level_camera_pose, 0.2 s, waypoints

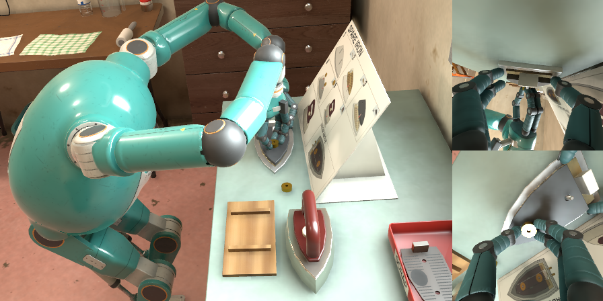R 49 788 1103, 0 100 0, 65 0 76, 19, tips 0 -18 146, 12 18 147, -12 17 147. L 55 806 1213, -8 61 -79, 100 7 -6, 76, tips 0 47 145, 12 -46 146, -12 -46 147. Base. Camera 830, -6 59 81, 100 9 0
R512697526500600500565500576019t500500500i500500500m500500500 L514701553492561421600507494076t500500500i500500500m500500500 B500500500

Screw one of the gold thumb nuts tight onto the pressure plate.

R512697526500600500576500565004t500505498i500497499m500496498 L513704554490561422599509494075t500500499i500502500
